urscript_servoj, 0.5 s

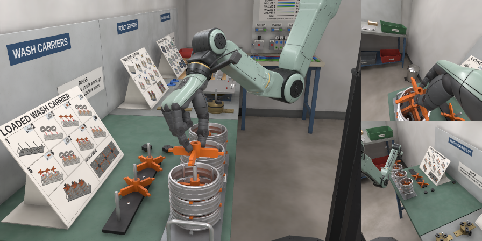R joints -43 21 103 16 -86 10, 459 484 225, -24 25 -94, 73 69 0, 8, tips 21 36 149, 21 73 150, 8 54 76, -14 51 68. Torso joints 777. Base. Camera 369 1184 543, 16 -92 -35, -99 -16 -2
servoj([-0.7450, 0.3645, 1.7991, 0.2863, -1.4934, 0.1825])
rq_move(237)
set_thumb([0.021, 0.036, 0.149])
set_index([0.021, 0.073, 0.150])
set_middle([0.008, 0.054, 0.076])
set_ring([-0.014, 0.051, 0.068])
set_torso([0.777])
set_base([0.000, 0.000, 0.0000])

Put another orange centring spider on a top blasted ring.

servoj([-0.7292, 0.3535, 1.7621, 0.3286, -1.4505, 0.1049])
rq_move(255)
set_thumb([0.022, 0.049, 0.146])
set_index([0.023, 0.060, 0.146])
set_middle([0.008, 0.053, 0.077])
set_base([0.000, 0.000, -0.0001])
